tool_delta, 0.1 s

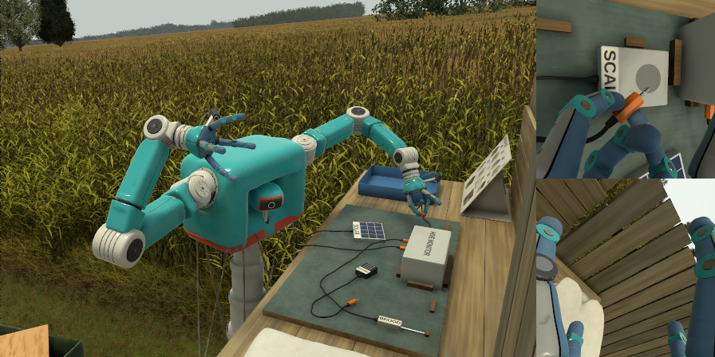R -73 286 1029, 90 7 -43, -42 -18 -89, 126, tips 0 -73 123, 72 0 123, 0 72 123, -72 0 123. L 557 678 1557, 22 85 -48, 36 -52 -77, 67, tips 0 98 106, 11 0 123, 0 17 79, -12 0 123. Base. Camera 783, 0 33 94, 100 0 0

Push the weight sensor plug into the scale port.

R500500500 L444508500501508485501t500500500i485499492m500500500r516500491 B500500500
